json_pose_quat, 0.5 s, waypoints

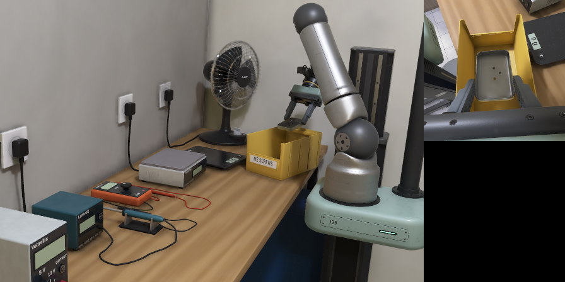R -301 -242 947, 59 -21 -78, -34 -94 0, 59. Camera 1533 147 1351, -90 -34 -26, -36 93 5
{"arm": {"position": [-0.301, -0.242, 0.947], "rotation": [0.056, 0.929, -0.162, 0.327], "gripper": 0.059}}

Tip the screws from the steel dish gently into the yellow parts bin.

{"arm": {"position": [-0.286, -0.246, 0.926], "rotation": [0.027, 0.975, -0.170, 0.144], "gripper": 0.050}}
